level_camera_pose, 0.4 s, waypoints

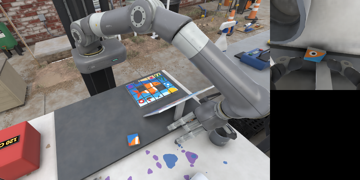R 215 540 351, -24 89 39, -84 1 -54, 49, tips 0 -38 159, 30 123 159, 0 35 161, -30 125 157. Base. Camera 590, -6 69 73, 100 8 0
R554635338476589539416501446049t500500500i500500500m500500500r500500500 B500500500

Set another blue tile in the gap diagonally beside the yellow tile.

R551639343480585549405496468050i500502498m500501500
